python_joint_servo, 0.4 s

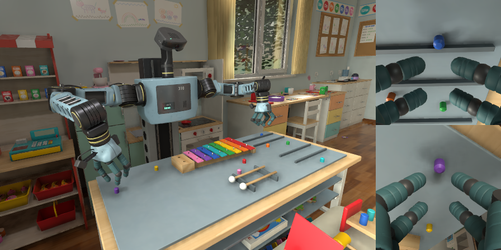R joints 111 74 -113 92 -70 90 -14, 440 -382 67, -13 23 -97, -86 -51 0, 25, tips 19 -20 131, 19 21 131, -19 20 131, -19 -20 131. L joints 127 105 -119 128 -96 94 112, 354 408 67, 13 0 -99, 3 100 0, 21, tips 19 18 109, 19 -19 110, -19 -19 110, -19 19 110. Torso joints 541. Base. Camera 1058 -470 390, -83 48 -27, 51 86 -4
right.servo_j([1.930, 1.292, -1.969, 1.604, -1.218, 1.577, -0.248])
right.gripper.move(0.025)
right.move_thumb(0.019, -0.020, 0.131)
right.move_index(0.019, 0.021, 0.131)
right.move_middle(-0.019, 0.020, 0.131)
right.move_ring(-0.019, -0.020, 0.131)
left.servo_j([2.220, 1.840, -2.083, 2.230, -1.680, 1.637, 1.959])
left.gripper.move(0.021)
left.move_thumb(0.019, 0.018, 0.109)
left.move_index(0.019, -0.019, 0.110)
left.move_middle(-0.019, -0.019, 0.110)
left.move_ring(-0.019, 0.019, 0.110)
torso.move(0.541)
base.move(0.000, 0.000, 0.000)

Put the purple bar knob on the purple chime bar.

right.move_thumb(0.019, -0.021, 0.131)
left.servo_j([2.218, 1.843, -2.085, 2.233, -1.693, 1.636, 1.998])
left.move_index(0.019, -0.020, 0.110)
left.move_middle(-0.019, -0.019, 0.109)
left.move_ring(-0.019, 0.018, 0.110)
